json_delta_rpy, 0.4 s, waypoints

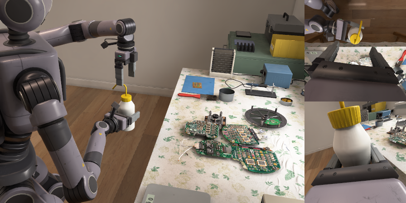R 448 -37 102, 87 48 -9, 48 -88 0, 74. L 429 -48 276, -1 0 -100, 83 56 0, 94. Camera -96 -1042 743, 49 74 -46, 84 -54 3

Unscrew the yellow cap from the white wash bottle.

{"right": {"position": {"x": -0.1, "y": 0.0, "z": 0.5}, "grip": 0.73}, "left": {"position": {"x": -0.5, "y": -1.4, "z": -43.5}}}
